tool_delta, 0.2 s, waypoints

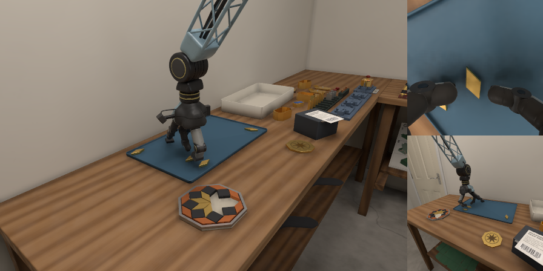R -47 417 806, -1 100 4, -42 -4 91, 35, tips 0 -33 158, 30 123 158, 0 25 160, -30 125 157. Camera 445, -1 41 91, 100 2 0

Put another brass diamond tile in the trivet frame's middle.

R500499508500500500490t500505500i500502499m500495500r500501500
